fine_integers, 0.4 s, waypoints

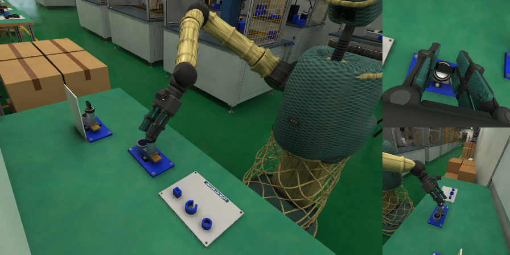R 837 -176 145, 65 8 -75, 13 -99 0, 31. Camera 1108 431 616, -49 -66 -57, -83 56 7
83711,-17601,14479,-28921,-1896,-10910,3063

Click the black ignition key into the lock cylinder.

83730,-17647,14546,-28948,-1917,-10914,4781
